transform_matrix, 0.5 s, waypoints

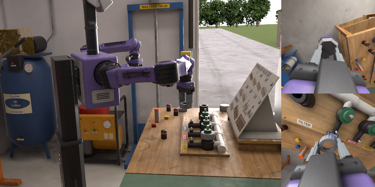R 452 -237 124, 0 1 -100, 3 -100 -1, 57. L 389 310 186, 0 0 -100, 50 -87 0, 41. Base. Camera -308 -1578 553, 35 91 -23, 93 -37 -4
right matrix: 1.000 0.029 0.003 0.452 0.029 -1.000 0.011 -0.237 0.003 -0.011 -1.000 0.124; gripper: 0.057
left matrix: 0.865 0.501 -0.004 0.389 0.501 -0.865 0.002 0.310 -0.003 -0.003 -1.000 0.186; gripper: 0.041
base: 0.000 0.000 0.000

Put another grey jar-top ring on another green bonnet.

right matrix: 0.989 0.147 -0.007 0.459 0.147 -0.989 0.004 -0.407 -0.006 -0.005 -1.000 0.135; gripper: 0.047
left matrix: 0.865 0.501 -0.003 0.390 0.501 -0.865 0.003 0.310 -0.002 -0.004 -1.000 0.186
